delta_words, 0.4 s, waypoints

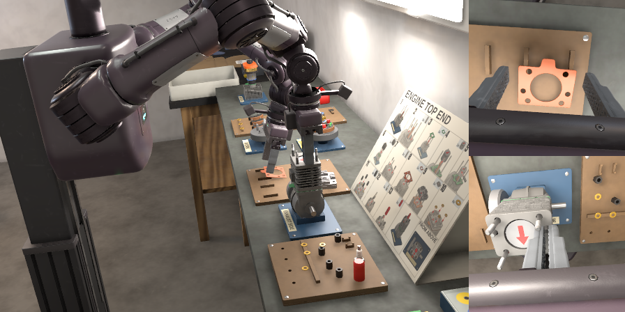R 116 465 1094, 1 100 0, 9 0 -100, 4. L 34 590 1386, -29 96 -3, -6 1 100, 88. Base. Camera 630, -4 38 93, 99 11 0

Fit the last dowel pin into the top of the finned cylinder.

R right 1 down 1 tipaway 0 open 15 L right 1 tipaway 0 B500500500
